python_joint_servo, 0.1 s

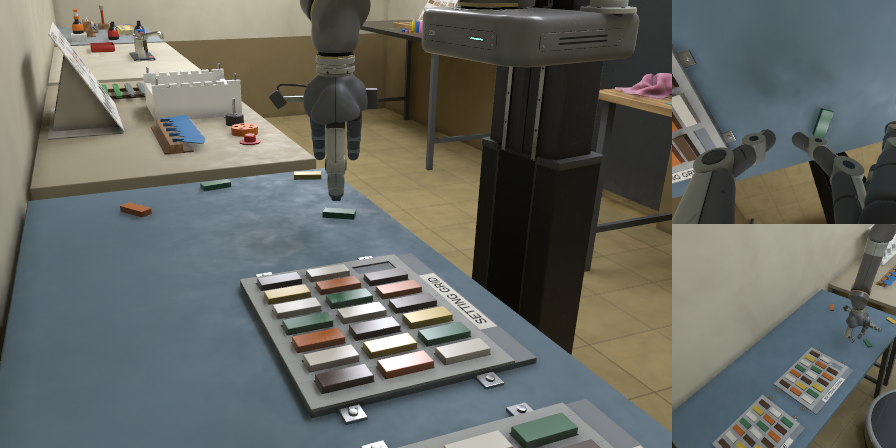R joints -12 35 -1 134 -2 13 125, 419 68 92, -1 -1 -100, -48 -88 1, 21, tips 0 -23 176, 30 125 157, 0 21 178, -30 125 157. Torso joints 917. Base. Camera 900 965 419, -44 -82 -37, -88 47 0
arm.servo_j([-0.204, 0.610, -0.014, 2.341, -0.038, 0.230, 2.184])
arm.gripper.move(0.021)
arm.move_thumb(0.000, -0.023, 0.176)
arm.move_index(0.030, 0.125, 0.157)
arm.move_middle(0.000, 0.021, 0.178)
arm.move_ring(-0.030, 0.125, 0.157)
torso.move(0.917)
base.move(0.000, 0.000, 0.000)

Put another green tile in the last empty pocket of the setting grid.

arm.servo_j([-0.127, 0.622, -0.027, 2.409, -0.001, 0.144, 2.182])
